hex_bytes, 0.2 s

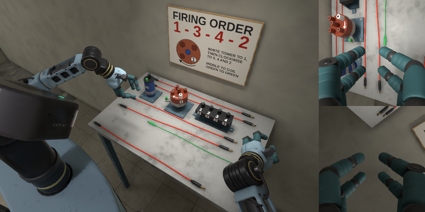R 291 572 350, 58 48 65, -47 -46 76, 21, tips 19 -19 131, 19 18 131, -19 18 131, -19 -18 131. L -155 570 639, 52 85 10, -50 40 -77, 21, tips 19 18 131, 19 -18 131, -19 -18 131, -19 18 131. Base. Camera 799, -5 72 69, 100 7 0

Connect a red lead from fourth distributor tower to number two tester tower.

8E373A7369AB939B70D038008008008008008008008008008008008007BD85380F7FF6ED86FD02800800800800800800800800800800800800800800800
